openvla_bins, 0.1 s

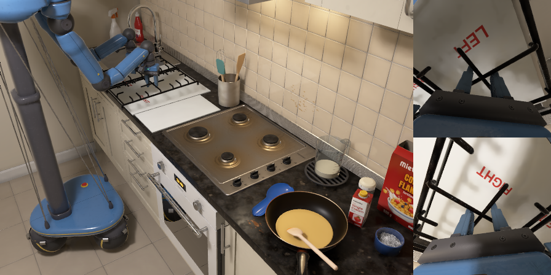R -308 -301 2268, 5 83 56, -97 -9 21, 39. L -439 -413 2443, 5 83 56, 22 -55 80, 39. Base. Camera 1066, -2 -84 -55

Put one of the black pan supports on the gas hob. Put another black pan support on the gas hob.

128 128 128 128 128 128 71 128 128 128 128 128 128 71 128 124 128
